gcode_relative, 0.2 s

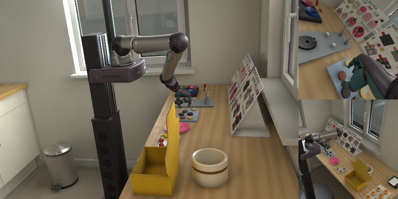R 354 209 57, 0 0 -100, 84 55 0, 29, tips 15 16 125, 15 77 126, 6 44 74, -10 40 66, -21 39 59. Base. Camera 692 -1523 719, -30 90 -32, 96 28 -10

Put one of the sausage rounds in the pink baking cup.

G91 G1 X0.3 Y-0.2 Z-10.9 A0.0 B0.0 C0.0 S26.8
M100 (thumb) 0.0 1.3 -0.4
M100 (index) 0.0 -1.8 -0.5
